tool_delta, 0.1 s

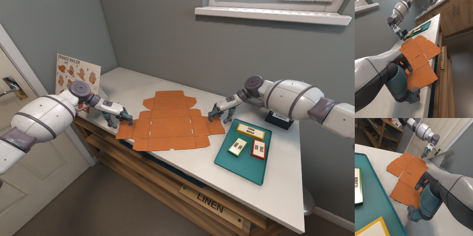R 227 558 599, -17 98 -1, -98 -18 -5, 38, tips 22 18 143, 23 98 145, 8 54 93. L -295 556 563, 17 99 1, -98 17 -6, 37, tips 22 -18 143, 22 -99 145, 8 -54 93. Base. Head -2 42. Camera 1465, 0 67 75, 100 0 0

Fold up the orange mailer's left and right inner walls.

R499503512500500500499t500500500i500500500m500500500 L500497511500500499501t500500501m500500500 B500500500
